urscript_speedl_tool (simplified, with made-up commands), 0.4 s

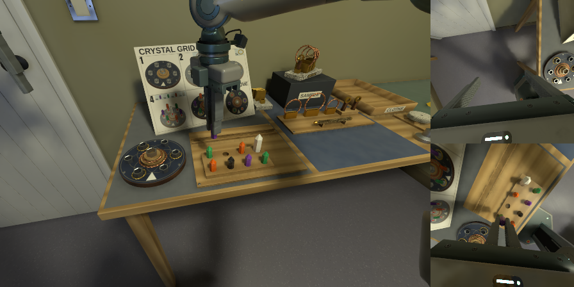R -4 259 400, 0 100 0, 57 0 -82, 15. L -519 155 399, 0 100 0, 98 0 21, 128. Base. Head -12 38. Camera 369, 0 62 79, 100 0 0

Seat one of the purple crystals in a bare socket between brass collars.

right: speedl(in_tool([-0.210, -0.122, 0.028, 0.00, 0.00, -0.11]), a=5)
right: rq_move(255)
left: speedl(in_tool([0.001, -0.002, 0.001, 0.00, 0.00, 0.00]), a=5)
left: rq_move(0)
set_base([0.000, 0.000, 0.000])
set_head([0.00, 0.00])
